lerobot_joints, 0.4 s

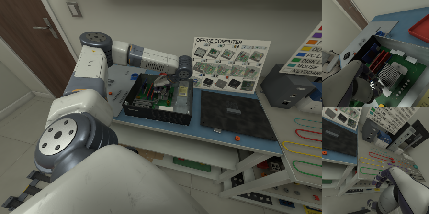R joints 121 78 -103 139 75 -79 63, 423 -268 187, 0 0 -100, 100 0 0, 37, tips 15 20 124, 24 73 125, 6 73 125, -10 40 66, -22 39 60. L joints 103 61 -113 108 75 -109 150, 467 406 64, 0 0 -100, 26 -97 0, 5, tips 15 -32 125, 16 -62 126, 7 -43 74, -10 -41 65, -22 -39 59. Torso joints 598. Base. Head 45 48. Camera 105 56 507, 47 48 -74, 71 -70 0
{"right_j1.pos": 121.0, "right_j2.pos": 77.7, "right_j3.pos": -103.3, "right_j4.pos": 139.0, "right_j5.pos": 74.6, "right_j6.pos": -78.7, "right_j7.pos": 63.0, "right_grip.pos": 39, "right_thumb_x.pos": 14.5, "right_thumb_y.pos": 20.4, "right_thumb_z.pos": 124.0, "right_index_x.pos": 23.9, "right_index_y.pos": 72.6, "right_index_z.pos": 125.2, "right_middle_x.pos": 6.4, "right_middle_y.pos": 72.9, "right_middle_z.pos": 125.1, "right_ring_x.pos": -9.9, "right_ring_y.pos": 40.0, "right_ring_z.pos": 66.0, "right_little_x.pos": -21.6, "right_little_y.pos": 39.0, "right_little_z.pos": 59.6, "left_j1.pos": 103.1, "left_j2.pos": 60.6, "left_j3.pos": -113.3, "left_j4.pos": 108.4, "left_j5.pos": 74.7, "left_j6.pos": -109.4, "left_j7.pos": 150.3, "left_grip.pos": 6, "left_thumb_x.pos": 15.4, "left_thumb_y.pos": -32.3, "left_thumb_z.pos": 124.6, "left_index_x.pos": 15.6, "left_index_y.pos": -61.8, "left_index_z.pos": 125.5, "left_middle_x.pos": 6.5, "left_middle_y.pos": -43.4, "left_middle_z.pos": 73.9, "left_ring_x.pos": -9.7, "left_ring_y.pos": -40.6, "left_ring_z.pos": 65.5, "left_little_x.pos": -21.7, "left_little_y.pos": -38.7, "left_little_z.pos": 59.5, "t1.pos": 597.6, "forward.pos": 0.0, "left.pos": 0.0, "turn_left.pos": 0.0, "pan.pos": 45.2, "tilt.pos": 48.0}

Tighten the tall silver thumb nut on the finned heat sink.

{"right_j1.pos": 121.0, "right_j2.pos": 77.6, "right_j3.pos": -103.3, "right_j4.pos": 139.1, "right_j5.pos": 74.6, "right_j6.pos": -78.7, "right_j7.pos": 63.2, "right_grip.pos": 39, "right_thumb_x.pos": 14.6, "right_thumb_y.pos": 20.3, "right_thumb_z.pos": 124.0, "right_index_x.pos": 23.7, "right_index_y.pos": 72.8, "right_index_z.pos": 125.0, "right_middle_x.pos": 6.4, "right_middle_y.pos": 73.1, "right_middle_z.pos": 125.2, "right_ring_x.pos": -10.0, "right_ring_y.pos": 40.2, "right_ring_z.pos": 65.5, "right_little_x.pos": -21.3, "right_little_y.pos": 39.1, "right_little_z.pos": 59.3, "left_j1.pos": 104.7, "left_j2.pos": 66.1, "left_j3.pos": -114.8, "left_j4.pos": 116.5, "left_j5.pos": 63.8, "left_j6.pos": -102.6, "left_j7.pos": 133.0, "left_grip.pos": 0, "left_thumb_x.pos": 16.4, "left_thumb_y.pos": -47.7, "left_thumb_z.pos": 119.6, "left_index_x.pos": 17.5, "left_index_y.pos": -46.9, "left_index_z.pos": 120.5, "left_middle_x.pos": 6.6, "left_middle_y.pos": -43.5, "left_middle_z.pos": 68.4, "left_ring_x.pos": -9.7, "left_ring_y.pos": -40.6, "left_ring_z.pos": 60.4, "left_little_x.pos": -20.5, "left_little_y.pos": -39.5, "left_little_z.pos": 55.6, "t1.pos": 598.0, "forward.pos": -0.2, "left.pos": 0.1, "turn_left.pos": 0.0, "pan.pos": 45.1, "tilt.pos": 48.0}
